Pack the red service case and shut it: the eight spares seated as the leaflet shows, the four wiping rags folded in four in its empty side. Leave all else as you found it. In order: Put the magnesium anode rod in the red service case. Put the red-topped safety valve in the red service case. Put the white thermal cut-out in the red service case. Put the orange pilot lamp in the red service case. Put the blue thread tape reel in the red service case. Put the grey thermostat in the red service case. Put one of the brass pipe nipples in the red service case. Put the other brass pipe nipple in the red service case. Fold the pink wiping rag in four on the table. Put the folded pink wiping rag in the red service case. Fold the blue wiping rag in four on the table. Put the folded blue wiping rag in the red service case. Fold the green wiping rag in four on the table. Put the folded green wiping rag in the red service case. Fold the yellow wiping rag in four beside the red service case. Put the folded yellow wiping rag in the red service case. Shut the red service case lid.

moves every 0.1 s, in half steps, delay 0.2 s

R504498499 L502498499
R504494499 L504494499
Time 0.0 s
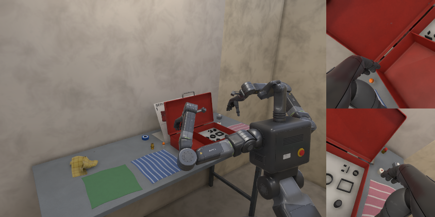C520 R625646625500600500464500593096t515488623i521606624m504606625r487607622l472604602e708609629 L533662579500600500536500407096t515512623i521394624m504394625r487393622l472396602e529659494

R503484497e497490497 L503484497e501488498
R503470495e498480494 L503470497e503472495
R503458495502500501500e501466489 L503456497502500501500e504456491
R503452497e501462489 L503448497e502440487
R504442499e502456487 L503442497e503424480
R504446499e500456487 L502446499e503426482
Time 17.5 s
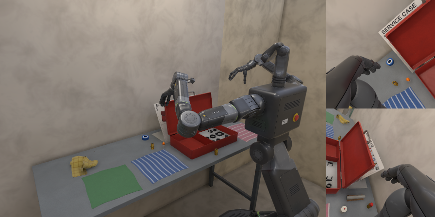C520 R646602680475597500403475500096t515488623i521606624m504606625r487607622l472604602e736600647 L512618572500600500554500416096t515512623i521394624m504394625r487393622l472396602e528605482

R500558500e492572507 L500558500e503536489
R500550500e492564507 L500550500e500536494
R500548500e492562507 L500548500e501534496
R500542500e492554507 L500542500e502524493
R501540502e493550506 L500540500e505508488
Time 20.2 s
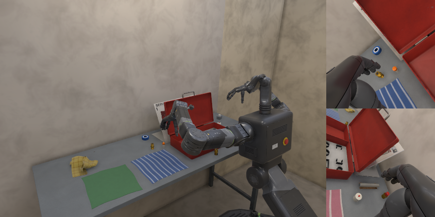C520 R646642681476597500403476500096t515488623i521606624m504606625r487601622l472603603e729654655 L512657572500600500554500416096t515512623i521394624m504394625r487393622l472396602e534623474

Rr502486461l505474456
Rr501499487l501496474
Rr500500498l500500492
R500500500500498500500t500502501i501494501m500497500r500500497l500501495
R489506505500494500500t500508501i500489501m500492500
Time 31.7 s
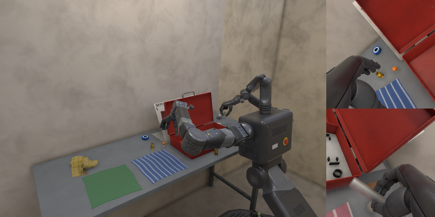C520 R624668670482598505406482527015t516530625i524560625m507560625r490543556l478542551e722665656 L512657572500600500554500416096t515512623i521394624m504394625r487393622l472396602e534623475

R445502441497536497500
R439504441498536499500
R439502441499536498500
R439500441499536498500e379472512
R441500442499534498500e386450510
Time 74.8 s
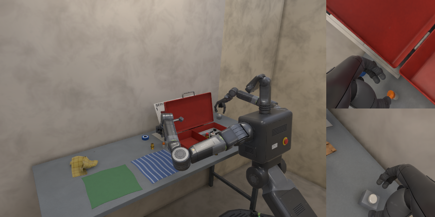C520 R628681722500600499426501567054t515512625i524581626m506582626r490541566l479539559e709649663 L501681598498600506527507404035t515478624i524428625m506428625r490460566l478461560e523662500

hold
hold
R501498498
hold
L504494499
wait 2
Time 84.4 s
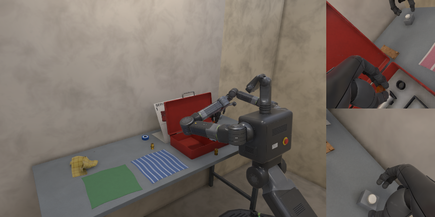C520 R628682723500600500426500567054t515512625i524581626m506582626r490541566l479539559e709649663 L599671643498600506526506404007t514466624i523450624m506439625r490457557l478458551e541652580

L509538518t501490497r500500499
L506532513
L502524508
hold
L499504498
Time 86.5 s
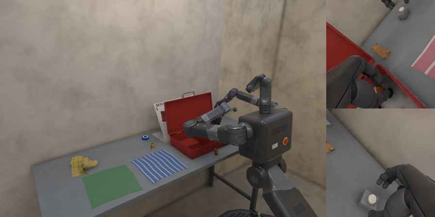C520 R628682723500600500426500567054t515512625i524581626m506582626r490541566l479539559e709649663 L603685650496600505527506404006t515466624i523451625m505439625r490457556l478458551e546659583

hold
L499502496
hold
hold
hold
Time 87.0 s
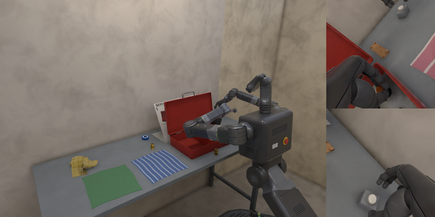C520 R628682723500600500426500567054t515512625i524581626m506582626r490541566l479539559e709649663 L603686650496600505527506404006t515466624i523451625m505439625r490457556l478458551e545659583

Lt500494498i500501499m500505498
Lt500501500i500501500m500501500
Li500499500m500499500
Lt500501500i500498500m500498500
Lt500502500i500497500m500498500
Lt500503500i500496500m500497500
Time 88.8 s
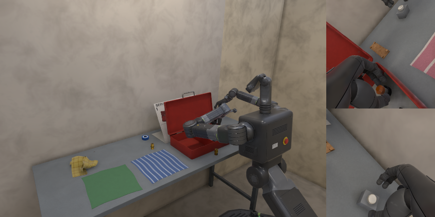C520 R628682723500600500426500567054t515512625i524581626m506582626r490541566l479539559e709649663 L603687650496600505527506404023t514472624i524435626m506434626r490460564l479460558e545659582

L498456492
L495450489e491458505
L491446484500502500500e482444497
L485450477499502498500e476452488
L480456468499504498500e473470479
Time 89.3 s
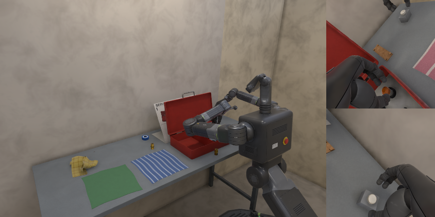C520 R628682723500600500426500567054t515512625i524581626m506582626r490541566l479539559e709649663 L603681649496600505527506404023t514472624i524435626m506434626r490460566l478461559e545654583

L474464462499504498500
L471466458499504498500
L471468458499504498500
L477474465499504498500
L484480475
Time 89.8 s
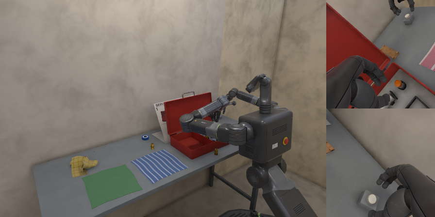C520 R628682723500600500426500567054t515512625i524581626m506582626r490541566l479539559e709649663 L598670643498600505524505403023t514472624i524435626m506434626r490460566l478461559e538646578

L492488486500502500500
hold
hold
hold
L479498485t501504500i500494500m500495500
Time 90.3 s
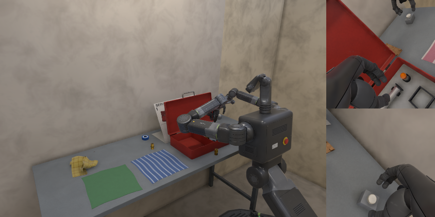C520 R628682723500600500426500567054t515512625i524581626m506582626r490541566l479539559e709649663 L594665637499600505522505403023t514472624i524435626m506434626r490460566l478461559e535645574

L458498471499502498500t501510500i500489500m500490500
L433496455t500515500i500485500m500485500
L422494448498504499500t500517500i500483500m500483500
L415494444498504501500t500515500i500485500m500485500
L415496444498504501500m500491499e456502398
L415496444498504501500i500496499
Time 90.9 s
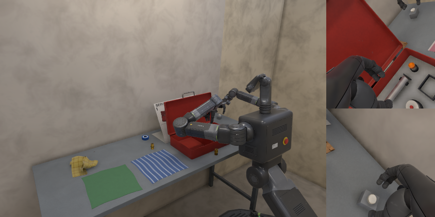C520 R628682723500600500426500567054t515512625i524581626m506582626r490541566l479539559e709649663 L583665630500600504521504402053t515487625i524419626m507419626r490460566l478461559e527647562

L417494443498504499500t500502500
L415496444498504499500
L415494444498504501500
L417496445498504501500
L415494445
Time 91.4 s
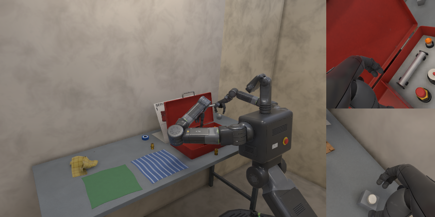C520 R628682723500600500426500567054t515512625i524581626m506582626r490541566l479539559e709649663 L562664616500600503517502401072t515497625i524410625m507410625r490460566l478461559e518648536

L415496445498504499500
L417496445
L415496445498504501500
L415496450498504501500
L413498459498504501500
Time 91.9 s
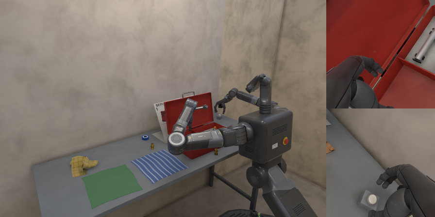C520 R628682723500600500426500567054t515512625i524581626m506582626r490541566l479539559e709649663 L541664603501600501514501401072t515497625i524410625m507410625r490460566l478461559e518647511

L408500469498506501500
L406502477500506500500
L403504480500506500500
L403504482500506500500
L404504484501508502500
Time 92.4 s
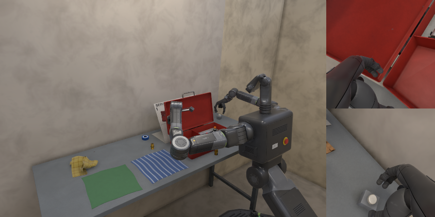C520 R628682723500600500426500567054t515512625i524581626m506582626r490541566l479539559e709649663 L518664593501600500509500400072t515497625i524410625m507410625r490460566l478461559e521644497

L405504488501508502500e494500516
L409508495501506502500
L420510517
L431516541498498501500
L441518563498496501500
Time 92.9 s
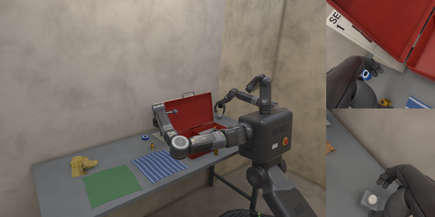C520 R628682723500600500426500567054t515512625i524581626m506582626r490541566l479539559e709649663 L496666590501600500504500400072t515497625i524410625m507410625r490460566l478461559e520645499

L447520574501494502500
L448522580501492502500
L448522580501492502500
L451524581501492502500
L455528580501492502500
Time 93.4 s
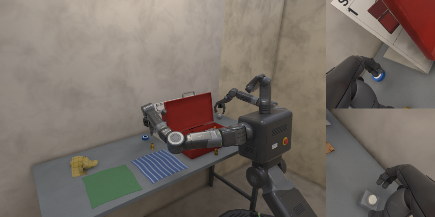C520 R628682723500600500426500567054t515512625i524581626m506582626r490541566l479539559e709649663 L478671605501600500507500400072t515497625i524410625m507410625r490460566l478461559e517648520

L464538577501490502500
L473546572501490502500
L485546556501490504500
L493536540
L499520519501496502500
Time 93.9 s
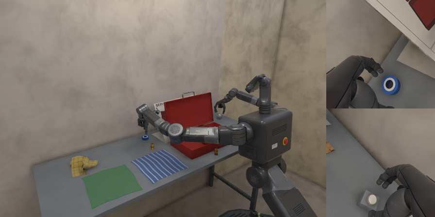C520 R628682723500600500426500567054t515512625i524581626m506582626r490541566l479539559e709649663 L467680624502600500514499401072t515497625i524410625m507410625r490460566l478461559e520647546

hold
hold
hold
hold
hold
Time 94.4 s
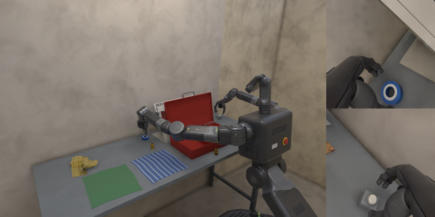C520 R628682723500600500426500567054t515512625i524581626m506582626r490541566l479539559e709649663 L466685629501600500517500401072t515497625i524410625m507410625r490460566l478461559e522648552

hold
L504496499
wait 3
L504506499
L501514498
L501524498
L501528498
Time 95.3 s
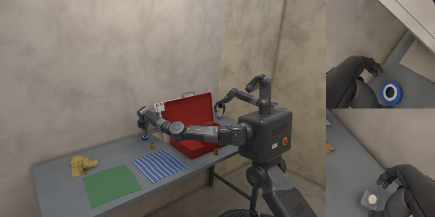C520 R628682723500600500426500567054t515512625i524581626m506582626r490541566l479539559e709649663 L466686630501600500517500401072t515497625i524410625m507410625r490460566l478461559e522648551

L503532497501500502500
L501530498
L501522496
L501516498
hold
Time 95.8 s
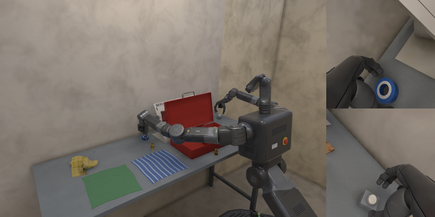C520 R628682723500600500426500567054t515512625i524581626m506582626r490541566l479539559e709649663 L466693629500600500517500401072t515497625i524410625m507410625r490460566l478461559e522652550

hold
hold
Lt500498499i500504500m500503500
Lt500496499i500506500m500505500
Lt500495500i500506500m500505500
Lt500494500i500506500m500505500
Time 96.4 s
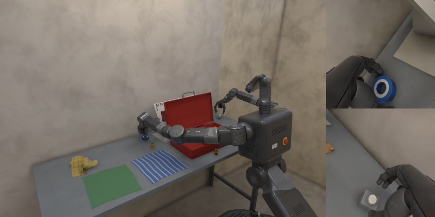C520 R628682723500600500426500567054t515512625i524581626m506582626r490541566l479539559e709649663 L466696629500600500517500401069t515495624i524412625m507411625r490460566l478461559e522653551

Lt500494500i500505500m500505500
Lt500495500i500505500m500505500
Lt500495500i500505500m500505500
Lt500496500i500505500m500505500
Lt500496500i500505500m500505500
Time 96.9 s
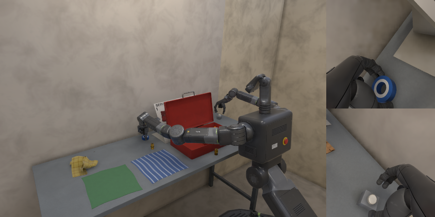C520 R628682723500600500426500567054t515512625i524581626m506582626r490541566l479539559e709649663 L466695629500600500517500401052t515487624i524421625m507419625r490460566l478461559e522653551

Lt500499500i500499500m499500500
Lt500493500i500501500m500501500
Lt501488499i499504500m500504499r500500497l501500497
Lt501485498i499507499m500507498
Lr500500497
Lt501486498i499509499m500509498r500500497l501499498
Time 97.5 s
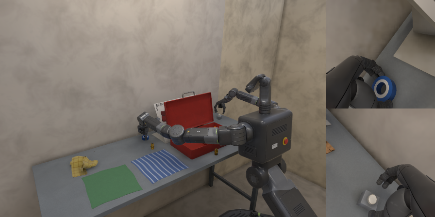C520 R628682723500600500426500567054t515512625i524581626m506582626r490541566l479539559e709649663 L466695629500600500517500401047t515484624i524423625m506422625r490460564l479461558e522653551

Ll501499498
Lr500500497l500499498
Lt500485498m500508499r500500497l500500498
L503486497
L503466497r500499497l500499498
L507446490e491474484
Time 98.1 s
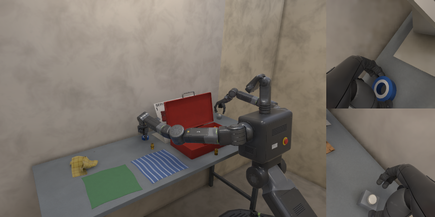C520 R628682723500600500426500567054t515512625i524581626m506582626r490541566l479539559e709649663 L466695629500600500517500401046t515485624i524424625m506423625r491460559l479460554e522653551

L517436474500502500500e484478459
L529440450498504501500t501485498r499499499l500499499
L539450434500506500500
L545460424500508500500
L547464420499510498500
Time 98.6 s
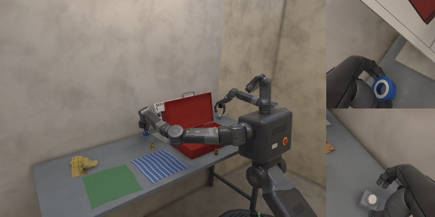C520 R628682723500600500426500567054t515512625i524581626m506582626r490541566l479539559e709649663 L470683623499600499515500401046t515485624i524424626m506423625r490458556l478458551e519650542

L549464419499510498500
L548464421499508498500
L548464421499508498500
L547464420499508498500
L553466424499510498500
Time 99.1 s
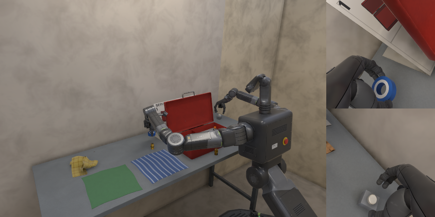C520 R628682723500600500426500567054t515512625i524581626m506582626r490541566l479539559e709649663 L481675604499600500508500400046t515485624i524424626m506423625r490458556l478458551e517650518

L560470435499510498500
L571478452499508498500
L584484467500508500500
L591490478500508500500
L595492483501510498500
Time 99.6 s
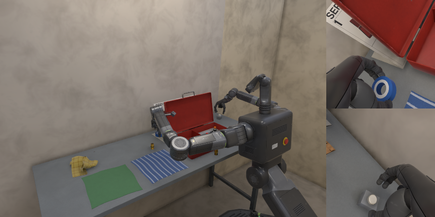C520 R628682723500600500426500567054t515512625i524581626m506582626r490541566l479539559e709649663 L495668588499600499501499400046t515485624i524424626m506423625r490458556l478458551e520646498

L597496484499510498500
L597494484499510498500
L596494485500508500500
L597494484500508500500
L597494489500508500500
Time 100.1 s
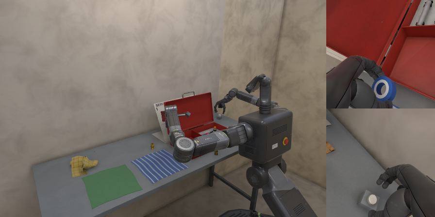C520 R628682723500600500426500567054t515512625i524581626m506582626r490541566l479539559e709649663 L519667584500600499493499400046t515485624i524424626m506423625r490458556l478458551e524641488

L596494495501508498500
L592498509
L592500523
L589500534e470524569
L589500541e467526589
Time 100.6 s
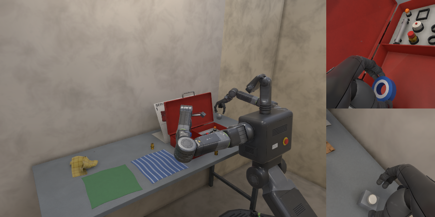C520 R628682723500600500426500567054t515512625i524581626m506582626r490541566l479539559e708649663 L542667583500600500488500401046t515485624i524424626m506423625r490458556l478458551e525640485

L589500541e471522600
L591502540
L588500539
L590502538
L591500540
